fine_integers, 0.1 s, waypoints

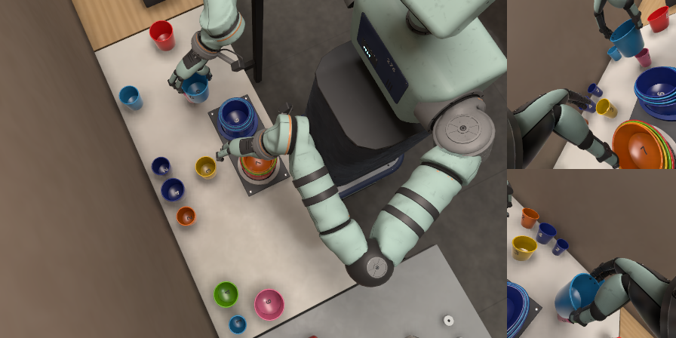R 506 -178 182, 1 -1 -100, 100 -4 1, 59, tips 13 1 105, 18 73 105, 3 73 105. L 475 31 162, 1 0 -100, -91 41 -1, 81, tips 12 12 103, 18 -90 104, 3 -91 104. Base. Camera 546 258 1050, -9 -20 -98, -90 44 -1
50580,-17776,18168,22614,21697,-5,5922,1271,131,10459,1789,7310,10538,334,7316,10485,47501,3087,16184,-16999,26307,-130,8060,1230,1164,10283,1798,-9030,10354,301,-9067,10446,0,0,0

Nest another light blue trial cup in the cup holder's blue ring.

45532,-12050,18060,19958,24290,-70,4524,1311,1295,10533,1703,6581,10536,351,7040,10525,49514,10363,15856,-17558,25956,-141,7969,1235,1169,10286,1787,-9050,10379,306,-9085,10443,-13,-1,2
